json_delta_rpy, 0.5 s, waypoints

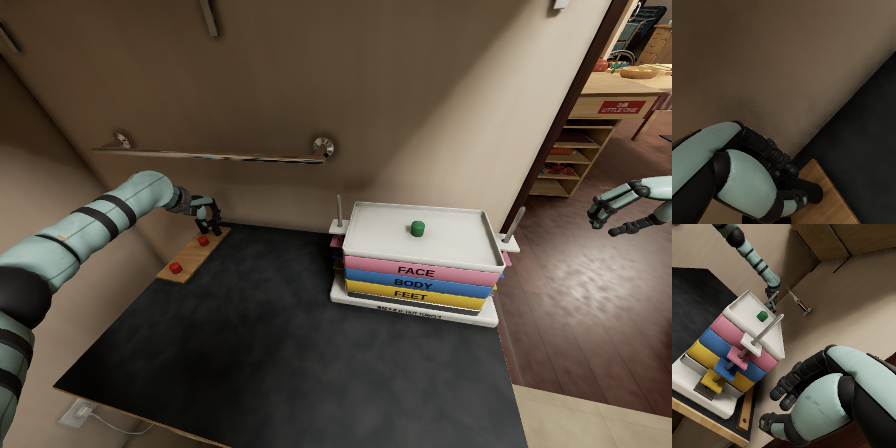R 623 -315 197, 5 34 -94, 21 91 35, 14, tips 13 26 105, 18 53 105, 3 53 105. L 675 522 52, 0 1 -100, -100 0 0, 12, tips 13 -26 104, 18 -50 105, 4 -52 105. Base. Head 14 24. Camera 235 22 484, 73 22 -64, 23 -97 -7

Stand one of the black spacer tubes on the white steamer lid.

{"right": {"position": {"x": 0.2, "y": 0.0, "z": -0.1}, "grip": 0.18, "thumb": {"thumb_x": 0.0, "thumb_y": 0.1, "thumb_z": 0.0}, "index": {"index_x": 0.0, "index_y": -0.1, "index_z": 0.0}, "middle": {"middle_x": -0.2, "middle_y": 0.5, "middle_z": -0.7}}, "left": {"position": {"x": -13.9, "y": -6.0, "z": 32.3}, "rotation": {"roll": 0.0, "pitch": 0.1, "yaw": -0.5}, "grip": 0.00, "thumb": {"thumb_x": 0.3, "thumb_y": -6.4, "thumb_z": -1.5}, "index": {"index_x": -0.3, "index_y": 3.8, "index_z": -1.1}, "middle": {"middle_x": -0.6, "middle_y": 2.2, "middle_z": -0.9}}, "head": {"pan": -0.1, "tilt": 0.1}}
